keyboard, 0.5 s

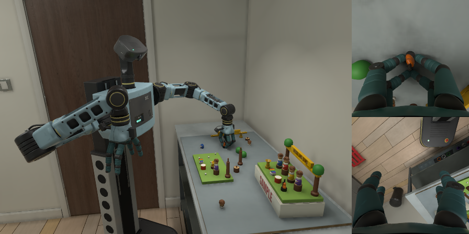R -189 382 736, 0 100 0, 42 0 91, 112, tips 19 -66 131, 19 66 131, -19 66 131, -19 -66 131. L 283 625 1355, 0 100 0, -46 0 89, 16, tips 19 16 131, 19 -16 131, -19 -5 127, -19 6 127. Base. Camera 652, -1 30 95, 100 5 0

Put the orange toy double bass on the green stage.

L> z8 thumb 0 19 6 index 0 -28 11 middle 0 -14 5 ring 0 14 6
